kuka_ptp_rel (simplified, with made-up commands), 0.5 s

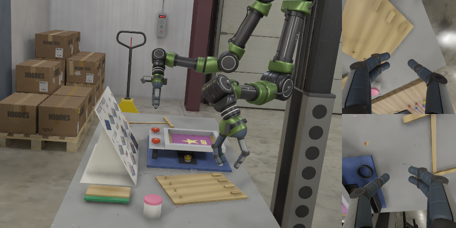R joints 8 16 79 40 -99 87, 560 -220 142, 0 -1 -100, 0 -100 1, 40, tips 0 -29 145, 12 28 147, -12 28 146. L joints 40 4 94 -41 -102 -88, 338 528 142, 0 1 -100, -76 64 0, 38, tips 0 28 145, 12 -27 146, -12 -27 147. Torso joints 835. Base. Camera 627 1722 587, -7 -97 -24, -100 5 8

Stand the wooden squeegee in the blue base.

R: PTP_REL {A1 -0.53, A2 0.47, A3 -0.76, A4 -0.23, A5 0.44, A6 0.30}
R: GRIP(40.4)
L: PTP_REL {A1 0.12, A2 0.78, A3 -1.41, A4 0.10, A5 0.35, A6 0.15}
L: GRIP(38.0)
SET_base({forward 12.5, left 24.6, turn_left -1.31})
